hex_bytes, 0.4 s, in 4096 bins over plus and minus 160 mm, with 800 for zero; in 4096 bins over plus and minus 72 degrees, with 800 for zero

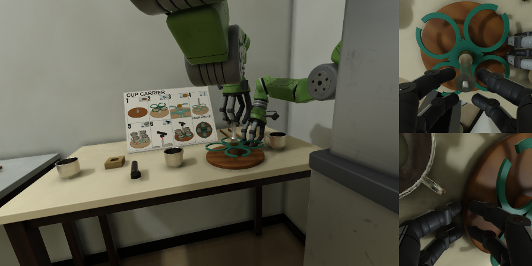R 193 258 739, -33 89 -31, -64 -46 -62, 8, tips 18 -12 146, 18 12 147, -18 11 147, -18 -11 147. L 122 136 645, 0 100 0, 83 0 56, 24, tips 19 20 146, 18 -20 146, -18 -16 146, -18 16 146. Base. Camera 1080, -2 26 97, 100 8 0

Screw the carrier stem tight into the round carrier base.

800800800800800800FFF8008008008008008008008008008008008008488A38007FE7FC2A5D598007F380280080C8008007F47FD80080C7FD800800800
